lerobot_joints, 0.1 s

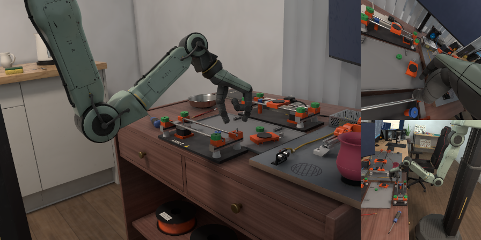R joints 2 5 119 -16 -90 21, 573 -57 104, 0 -2 -100, 88 -47 1, 22, tips 20 27 149, 20 85 150, 8 52 89, -13 48 79. Torso joints 605. Base. Camera -92 -809 412, 50 81 -30, 84 -54 -6
{"j1.pos": 2.0, "j2.pos": 4.7, "j3.pos": 119.2, "j4.pos": -16.1, "j5.pos": -89.6, "j6.pos": 20.7, "grip.pos": 19, "thumb_x.pos": 19.5, "thumb_y.pos": 27.2, "thumb_z.pos": 148.7, "index_x.pos": 19.5, "index_y.pos": 85.2, "index_z.pos": 149.9, "middle_x.pos": 7.9, "middle_y.pos": 52.0, "middle_z.pos": 88.9, "ring_x.pos": -13.3, "ring_y.pos": 48.3, "ring_z.pos": 79.4, "t1.pos": 605.2, "forward.pos": 0.0, "left.pos": 0.0, "turn_left.pos": 0.0}

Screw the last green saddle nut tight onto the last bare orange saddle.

{"j1.pos": 3.9, "j2.pos": 8.7, "j3.pos": 111.9, "j4.pos": -6.9, "j5.pos": -83.4, "j6.pos": 9.3, "grip.pos": 19, "thumb_x.pos": 19.8, "thumb_y.pos": 26.9, "thumb_z.pos": 148.3, "index_x.pos": 19.2, "index_y.pos": 85.2, "index_z.pos": 149.9, "middle_x.pos": 8.3, "middle_y.pos": 51.9, "middle_z.pos": 88.8, "ring_x.pos": -13.4, "ring_y.pos": 48.9, "ring_z.pos": 78.9, "t1.pos": 605.2, "forward.pos": -0.1, "left.pos": 0.0, "turn_left.pos": 0.0}
